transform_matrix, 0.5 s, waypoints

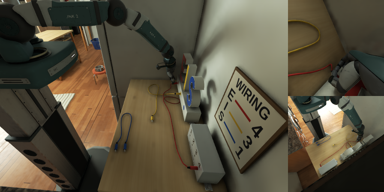R 662 330 35, 38 -44 -82, 1 88 -47, 0, tips 22 39 104, 20 51 105, 6 44 67. Base. Camera 503 -453 541, -5 78 -62, 100 5 -3
matrix: -0.926 0.011 0.377 0.662 -0.167 0.885 -0.435 0.330 -0.339 -0.466 -0.817 0.035; gripper: 0.000; thumb: 0.022 0.039 0.104; index: 0.020 0.051 0.105; middle: 0.006 0.044 0.067
base: 0.000 0.000 0.000

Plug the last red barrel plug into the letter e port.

matrix: -0.921 -0.014 0.389 0.644 -0.193 0.884 -0.425 0.338 -0.338 -0.467 -0.817 0.046; gripper: 0.013; thumb: 0.018 0.027 0.106; index: 0.017 0.065 0.107; middle: 0.006 0.044 0.074
